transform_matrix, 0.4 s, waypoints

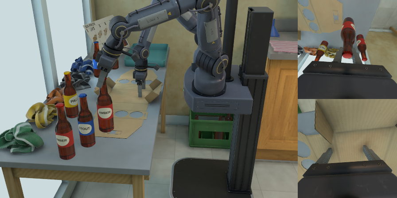R 408 -46 14, 0 0 -100, 4 100 0, 100. L 487 461 271, 37 -1 -93, 3 100 0, 29. Base. Camera 177 1523 719, 11 -90 -43, -99 -12 -1
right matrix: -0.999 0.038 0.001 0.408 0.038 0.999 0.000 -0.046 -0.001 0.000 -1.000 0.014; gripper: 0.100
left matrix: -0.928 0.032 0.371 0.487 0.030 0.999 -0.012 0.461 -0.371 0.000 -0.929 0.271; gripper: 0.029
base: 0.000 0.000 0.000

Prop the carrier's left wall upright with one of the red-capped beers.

right matrix: -0.999 0.038 0.000 0.408 0.038 0.999 -0.001 -0.046 0.000 -0.001 -1.000 0.013
left matrix: -0.927 0.033 0.375 0.513 0.032 0.999 -0.009 0.391 -0.375 0.004 -0.927 0.303; gripper: 0.000
